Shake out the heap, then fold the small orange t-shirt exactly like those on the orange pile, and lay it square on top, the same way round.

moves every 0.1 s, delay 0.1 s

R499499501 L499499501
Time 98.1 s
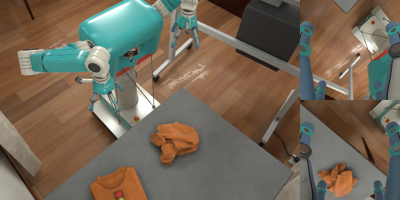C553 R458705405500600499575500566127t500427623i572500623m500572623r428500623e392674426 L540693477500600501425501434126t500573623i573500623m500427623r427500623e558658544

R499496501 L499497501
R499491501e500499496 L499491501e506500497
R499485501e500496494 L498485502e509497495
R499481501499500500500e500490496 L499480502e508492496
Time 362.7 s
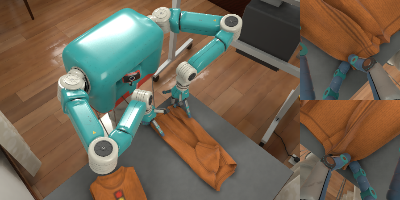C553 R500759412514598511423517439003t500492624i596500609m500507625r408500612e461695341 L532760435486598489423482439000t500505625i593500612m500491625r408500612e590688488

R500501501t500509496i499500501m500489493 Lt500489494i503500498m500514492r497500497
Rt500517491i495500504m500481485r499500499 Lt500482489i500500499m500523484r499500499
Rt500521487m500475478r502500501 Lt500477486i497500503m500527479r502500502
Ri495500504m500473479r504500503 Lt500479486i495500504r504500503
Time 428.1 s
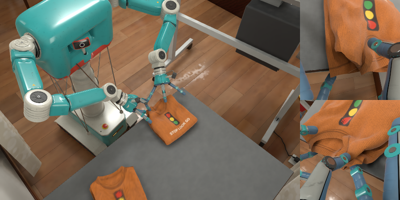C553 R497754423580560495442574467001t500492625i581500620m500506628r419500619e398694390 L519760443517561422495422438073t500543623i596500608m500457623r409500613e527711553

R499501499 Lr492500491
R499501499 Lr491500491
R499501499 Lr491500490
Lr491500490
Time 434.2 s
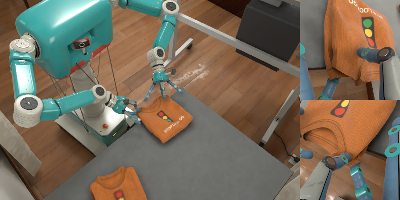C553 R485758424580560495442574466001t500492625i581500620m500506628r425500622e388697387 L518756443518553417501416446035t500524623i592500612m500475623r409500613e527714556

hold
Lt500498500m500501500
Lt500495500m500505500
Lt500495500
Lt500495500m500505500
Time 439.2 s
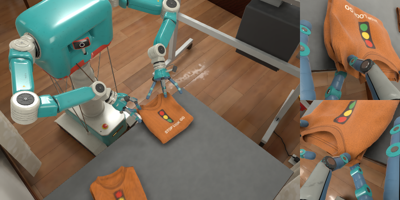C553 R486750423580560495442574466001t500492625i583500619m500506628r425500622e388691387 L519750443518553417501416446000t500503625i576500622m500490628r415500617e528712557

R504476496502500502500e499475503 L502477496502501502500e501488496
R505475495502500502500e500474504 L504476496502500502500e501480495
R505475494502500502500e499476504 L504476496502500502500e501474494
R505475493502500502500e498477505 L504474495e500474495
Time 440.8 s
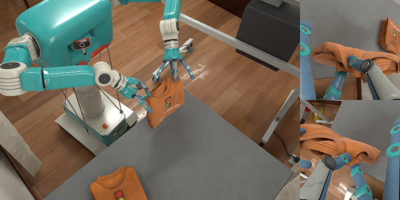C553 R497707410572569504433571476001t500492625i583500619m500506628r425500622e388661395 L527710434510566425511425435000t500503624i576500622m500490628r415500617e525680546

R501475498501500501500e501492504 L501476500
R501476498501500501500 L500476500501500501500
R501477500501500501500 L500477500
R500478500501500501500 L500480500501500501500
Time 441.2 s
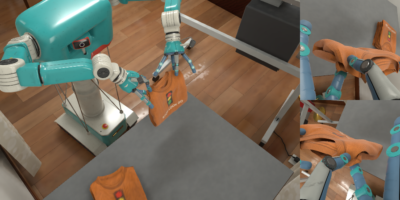C553 R498697409571570505432570478001t500492625i583500619m500506628r425500622e388658396 L527700434509567426512426434000t500503624i576500622m500490628r415500617e523675545

R500478500501500501500 L500480500501500501500
R500480500 L499482500
R499487501 L499489501
R499495501 L499494501
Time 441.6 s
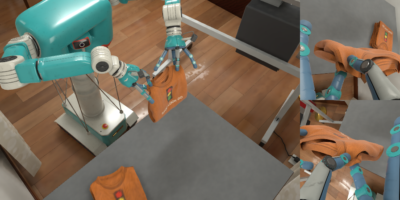C553 R498689409570571506431570478001t500492625i583500619m500506628r425500622e388656397 L527693433508568427512427433000t500503624i576500622m500490628r415500617e522672543

hold
hold
hold
hold
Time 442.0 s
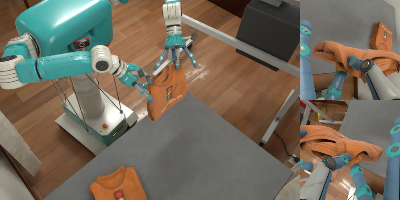C553 R498689409570571506431570478001t500492625i583500619m500506628r425500622e388656398 L527692433509568427512427433000t500503624i576500622m500490628r415500617e522671543

hold
hold
hold
hold
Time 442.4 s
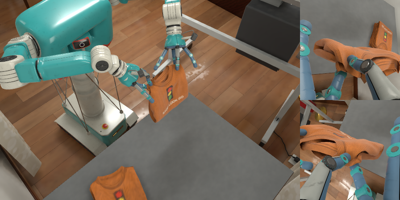C553 R498689409570571506431570478001t500492625i583500619m500506628r425500622e388656398 L527692433509568427512427433000t500503624i576500622m500490628r415500617e522671543

hold
hold
hold
B502500500
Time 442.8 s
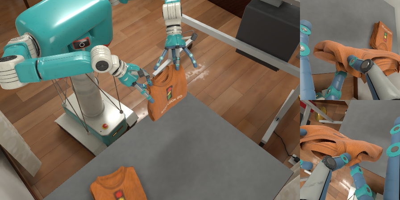C553 R498689409570571506431570478001t500492625i583500619m500506628r425500622e388656398 L527692433509568427512427433000t500503624i576500622m500490628r415500617e522671543

B511500500
B524500500
B535500500
B545500499
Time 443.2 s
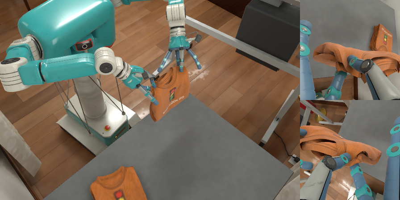C553 R504689404570571506432570478001t500492625i583500619m500506628r425500622e393656394 L533692429509568427512427433000t500503624i576500622m500490628r415500617e526671539

B554500499
B559500499
B563500498
B562500498
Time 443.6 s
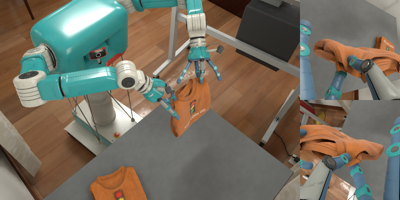C553 R522689389570571506431570478001t500492625i583500619m500506628r425500622e410656380 L552692414509568427512427433000t500503624i576500622m500490628r415500617e543671525

B559500498
R498497502500500500500 L498497502500500500500 B553500499
B543500499
B531500500
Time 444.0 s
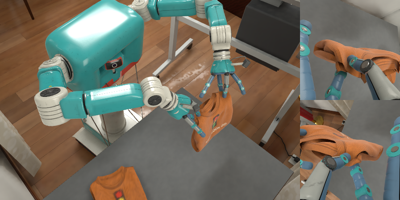C553 R541689373570571506431569479001t500492625i583500619m500506628r425500622e429656364 L570693397508568427512427433000t500503624i576500622m500490628r415500617e563671509

B519499500
L497497502 B508499499
B503499492
R498498501 B502499480
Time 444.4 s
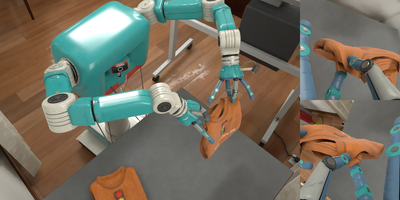C553 R545689369570571505431569479001t500492625i583500619m500506628r425500622e436656358 L575692393508568427512427433000t500503624i576500622m500490628r415500617e570671503

R499499499 L499499499 B503499467
R498499498 B504498456
L499499499 B505496447
B506494440
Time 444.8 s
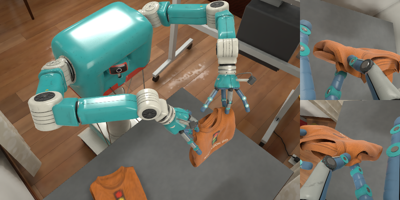C553 R534689357570571497429569487001t500492625i583500619m500506628r425500622e426656359 L566692379499568427504427432000t500503624i576500622m500490628r415500617e573671490

R499499500 L499499499 B507491437
B508489435
B509486435
B509483436
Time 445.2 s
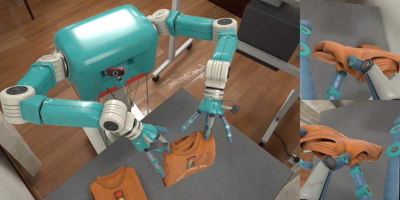C553 R508689340568571482428569503001t500492625i583500619m500506628r425500622e404656365 L543692353483568429489427433000t500503624i576500622m500490628r415500617e575671462

L499499500 B509480442
B510477448
B510475452
B510472464
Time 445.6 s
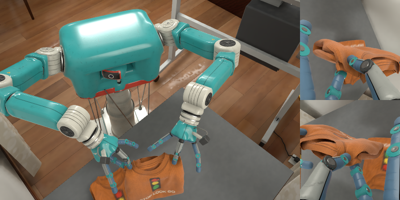C553 R478689328562571467431569519001t500493625i583500619m500507628r425500622e382656377 L516692333467568434474427437000t500503624i576500622m500490628r415500617e571672431

B510470474
B509468485
B507467497
R501498502 L502498502 B505466505
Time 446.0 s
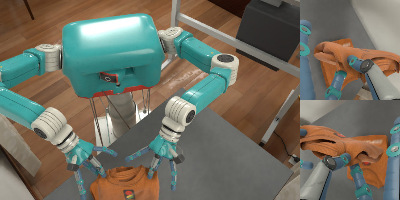C553 R462689323558571460433569527000t500493625i583500619m500507628r425500622e371656385 L500693323460568439467427440000t500503624i576500622m500490628r415500617e566671412

hold
R500498501 L500498502
hold
hold
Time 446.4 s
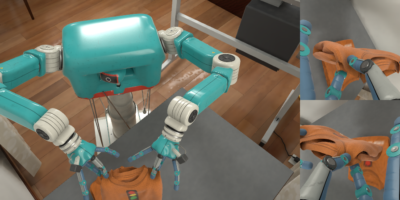C553 R465689323558571461433569526000t500493625i583500619m500507628r425500622e372656384 L503692324461568438468427440000t500503624i576500622m500490628r415500617e567671413

hold
hold
hold
hold
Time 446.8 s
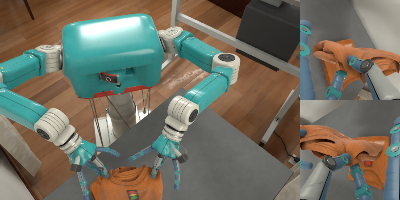C553 R465689323558571461433569526000t500493625i583500619m500507628r425500622e372656383 L503692324461568438468427440000t500503624i576500622m500490628r415500617e567671413

B500500500
hold
hold
hold
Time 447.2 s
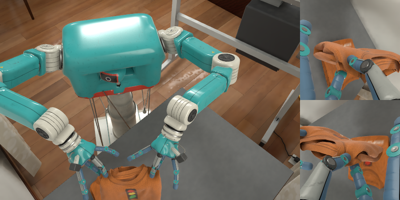C553 R464689324558571460433569527000t500493625i583500619m500507628r425500622e372656384 L502692325461568438467427440000t500503624i576500622m500490628r415500617e567672413

R502499500 L502499500
hold
L500498502
hold
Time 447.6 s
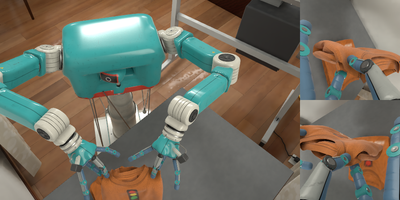C553 R465689323558571461433569526000t500493625i583500619m500507628r425500622e372656384 L503692324461568438468427440000t500503624i576500622m500490628r415500617e567671413

hold
R499499501
L498498501
hold
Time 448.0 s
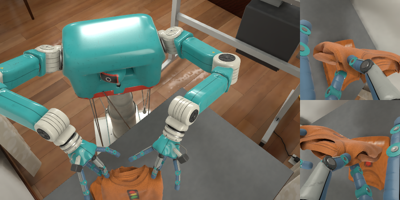C553 R465689323558571461433569526000t500493625i583500619m500507628r425500622e372656383 L503692324461568438468427440000t500503624i576500622m500490628r415500617e567672413

hold
hold
hold
hold
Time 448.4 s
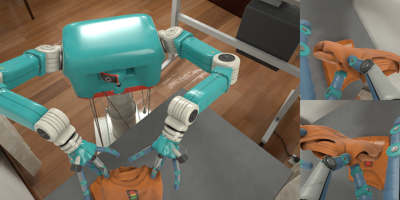C553 R465689323558571461433569526000t500493625i583500619m500507628r425500622e372656383 L503692324461568438468427440000t500503624i576500622m500490628r415500617e567672413

hold
hold
R499499497499498500500 L499499501499498500500
R498500493498496499500 L498500500498496500500
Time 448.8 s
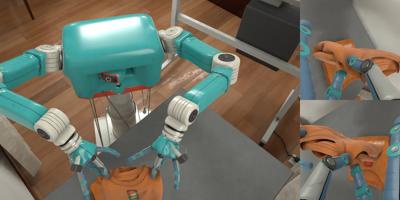C553 R465689323558571461433569526000t500493625i583500619m500507628r425500622e372656383 L503692324461568438468427440000t500503624i576500622m500490628r415500617e567672413

R497500491498495499500 L497500498498495499500
R497501491498494499500 L496500498498494499500
R498500491498494499500 L495500499498493499500
R498501490498494500500 L496501499498493499500
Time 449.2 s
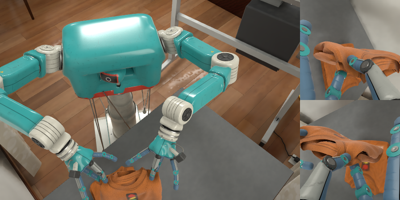C553 R464690319562569464432571518001t500493625i583500619m500507628r425500622e372660382 L502693323467566433472425440000t500503624i576500622m500490628r415500617e566670413

R498501489497493500500 L496501498498493499500
R497501488497493499500 L496501498497493499500
R497501488497493499500 L495501498497493499500
R497501489497493499500 L495500498497493500500
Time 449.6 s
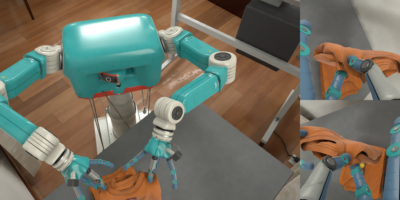C553 R463691314566568468431572509001t500493625i583500619m500507628r425500622e373665379 L500694322476564427478423440000t500503624i576500622m500490628r415500617e564669412

R497501489497493499500 L496501498498493500500
R497501488497493499500 L496501498498493499500
R498501488498493499500 L495501498497493499500
R498501489498493499500 L496501499497493499500
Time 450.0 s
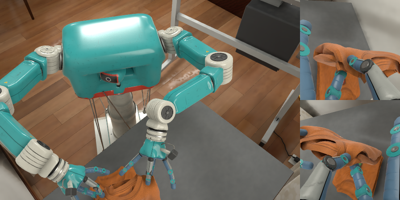C553 R462692308570566473431573498001t500493625i583500619m500507628r425500622e376670376 L498695320484562423484421440000t500503624i576500622m500490628r415500617e560668410

R498500490497494499500 L496500499497493499500
R497500491497494499500 L496500499498494499500
R498500491498495500500 L497500499498494500500
R499501492499496500500 L498500498498495500500
